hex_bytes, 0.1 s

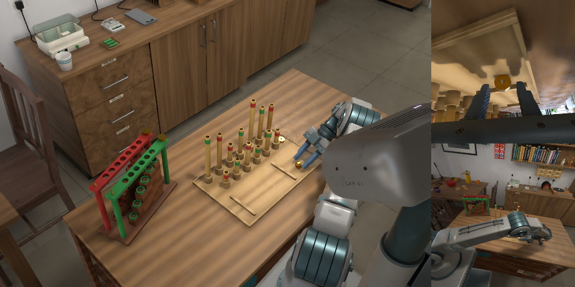R 311 1080 1037, -61 72 -33, 47 0 -88, 40. Base. Camera 1119, 0 69 72, 100 0 0

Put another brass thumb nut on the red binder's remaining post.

81E80382B800800800A2F800800800
